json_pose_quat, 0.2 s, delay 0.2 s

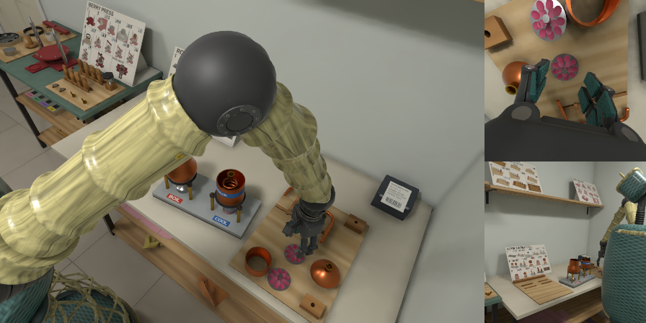R 541 -668 90, 0 0 -100, 68 73 0, 63. Base. Camera 30 -694 913, 63 28 -72, 46 -89 5
{"arm": {"position": [0.541, -0.668, 0.090], "rotation": [0.002, -0.367, -0.930, -0.001], "gripper": 0.063}, "base": [0.000, 0.000, 0.000]}

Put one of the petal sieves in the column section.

{"arm": {"position": [0.542, -0.667, 0.081], "rotation": [-0.001, -0.367, -0.930, 0.000]}}
